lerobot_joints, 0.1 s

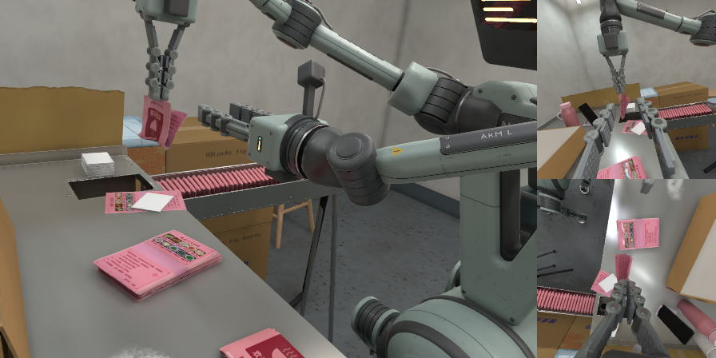R joints 122 46 -101 63 103 -105 -73, 630 -374 1004, 9 0 -100, 100 1 9, 2. L joints 112 16 -121 86 61 34 48, 596 -212 997, 8 -100 2, -100 -7 0, 41. Torso joints 234. Camera 891 308 1121, -56 -76 -34, -82 56 9
{"right_j1.pos": 121.8, "right_j2.pos": 45.8, "right_j3.pos": -101.1, "right_j4.pos": 63.1, "right_j5.pos": 102.9, "right_j6.pos": -105.3, "right_j7.pos": -73.2, "right_grip.pos": 1, "left_j1.pos": 111.7, "left_j2.pos": 16.3, "left_j3.pos": -121.0, "left_j4.pos": 85.8, "left_j5.pos": 61.4, "left_j6.pos": 34.1, "left_j7.pos": 48.1, "left_grip.pos": 35, "t1.pos": 233.6}

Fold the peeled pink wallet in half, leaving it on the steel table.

{"right_j1.pos": 120.6, "right_j2.pos": 49.8, "right_j3.pos": -100.8, "right_j4.pos": 69.2, "right_j5.pos": 99.9, "right_j6.pos": -97.8, "right_j7.pos": -70.0, "right_grip.pos": 0, "left_j1.pos": 114.9, "left_j2.pos": 20.5, "left_j3.pos": -123.2, "left_j4.pos": 89.3, "left_j5.pos": 60.1, "left_j6.pos": 36.4, "left_j7.pos": 50.1, "left_grip.pos": 38, "t1.pos": 234.0}
